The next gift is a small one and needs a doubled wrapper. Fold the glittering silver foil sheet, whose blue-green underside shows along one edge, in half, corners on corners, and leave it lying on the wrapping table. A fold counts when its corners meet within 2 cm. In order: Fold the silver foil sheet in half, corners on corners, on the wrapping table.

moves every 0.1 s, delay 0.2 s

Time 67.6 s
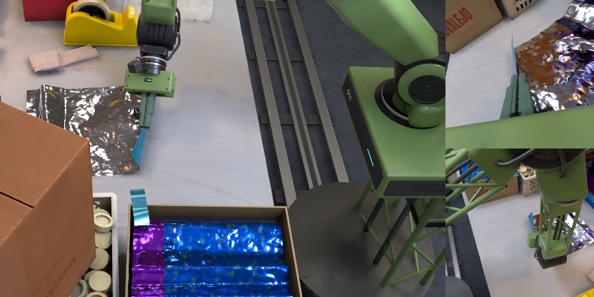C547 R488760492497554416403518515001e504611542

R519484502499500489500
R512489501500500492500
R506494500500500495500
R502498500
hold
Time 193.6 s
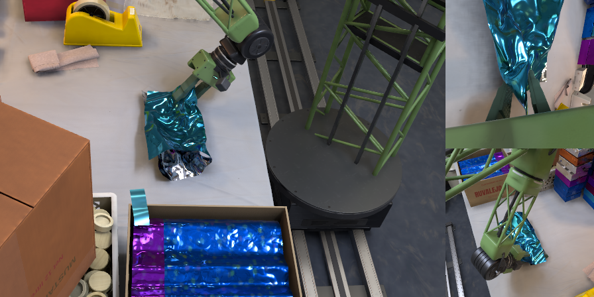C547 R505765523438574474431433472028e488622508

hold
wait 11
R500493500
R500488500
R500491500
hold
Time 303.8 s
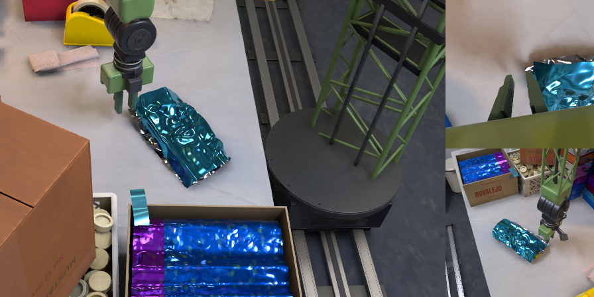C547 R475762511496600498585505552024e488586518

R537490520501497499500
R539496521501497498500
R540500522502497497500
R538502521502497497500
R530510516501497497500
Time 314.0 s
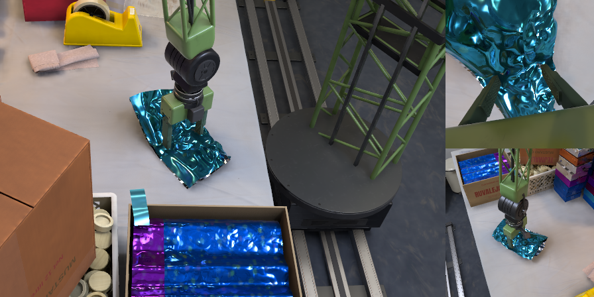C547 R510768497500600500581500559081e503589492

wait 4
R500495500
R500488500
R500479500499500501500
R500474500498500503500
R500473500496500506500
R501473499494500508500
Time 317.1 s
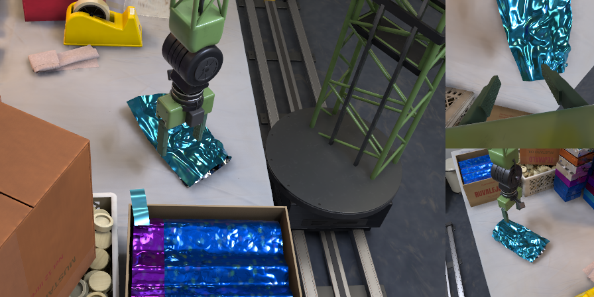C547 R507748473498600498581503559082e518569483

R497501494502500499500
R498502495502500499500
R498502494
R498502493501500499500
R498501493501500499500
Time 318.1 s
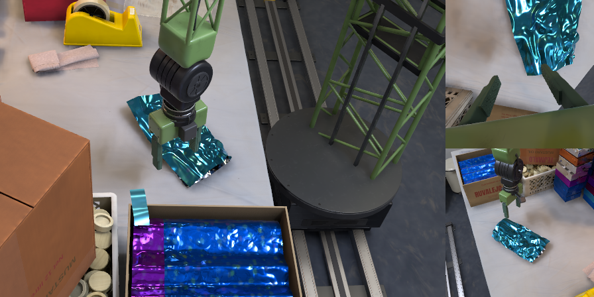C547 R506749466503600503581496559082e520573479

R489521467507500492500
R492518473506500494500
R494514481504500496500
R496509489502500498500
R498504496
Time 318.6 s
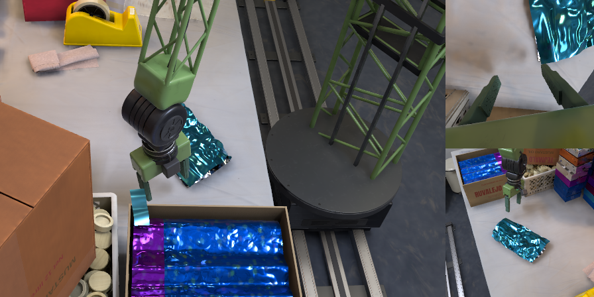C547 R502758451514598514579480558082e521588472

R500501499
hold
hold
R502493502498500501522
R503485504497500503500
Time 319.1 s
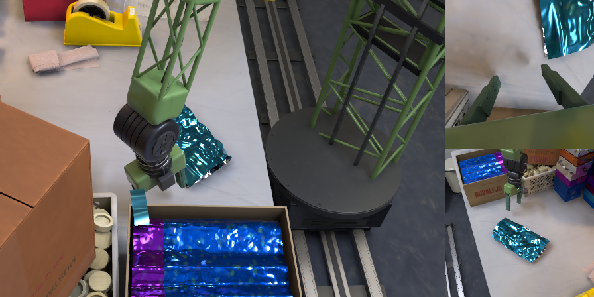C547 R501760448516597516579478557082e522592471

R506476508495500506500
R509471510493500508500
R511468513491500510500
R512468514490500511500
R511474512491500510500
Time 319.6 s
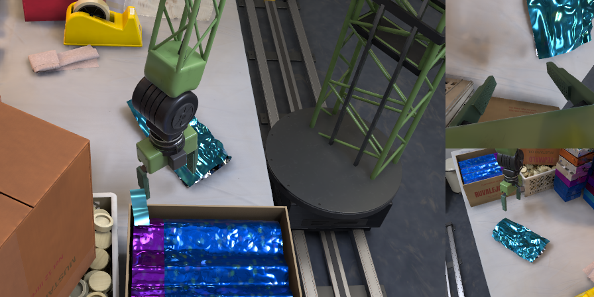C547 R504750452506600507580491559104e524579473

R509481510492500508500
R507486509493500507500
R508484511493500508500
R511479514491500511500
R514478516489500512500
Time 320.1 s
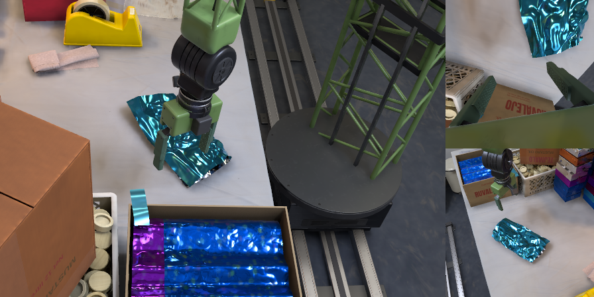C547 R509738458490599490580514558104e527562477

R513481516489500513500
R512484514489499513500
R512487513489499513500
R511488512489499513500
R511490512489499513500
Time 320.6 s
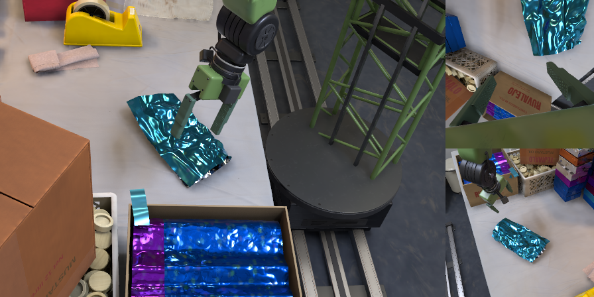C547 R515727466469590470573543553104e530555479

R511490511490499512500
R509492510491499511500
R507494508493499508500
R505497505495499506500
R503499503
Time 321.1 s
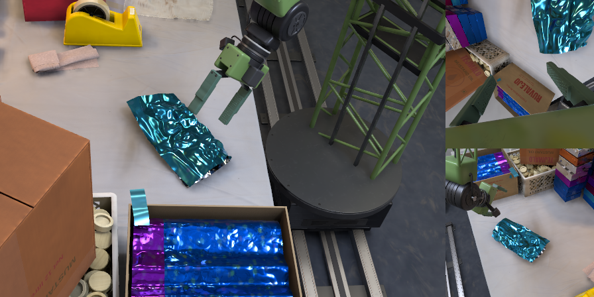C547 R521722472452575453561566544104e527563477

hold
hold
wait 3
R500500499
hold
hold
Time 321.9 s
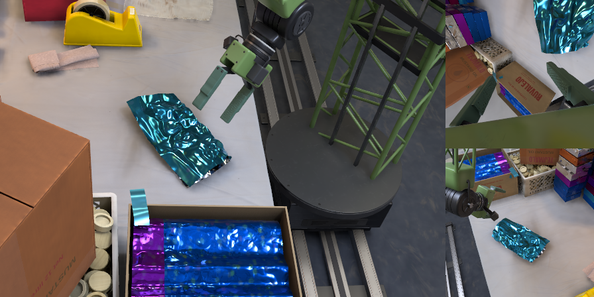C547 R522721473450571451558570542104e526568475

hold
hold
hold
hold
hold
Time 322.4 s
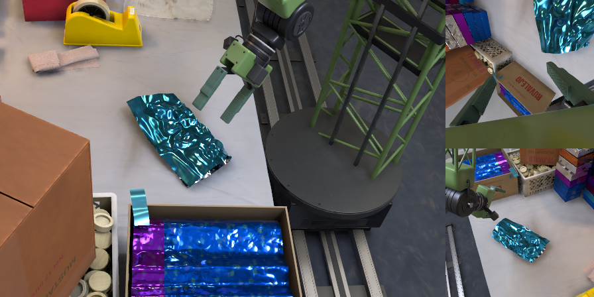C547 R522721473450571451558570542104e526567475

hold
hold
hold
hold
hold
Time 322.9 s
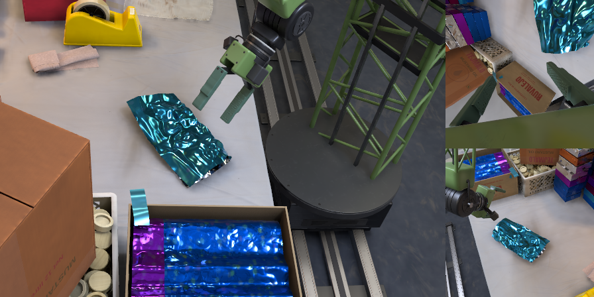C547 R522721473450571451558570542104e526567475

done
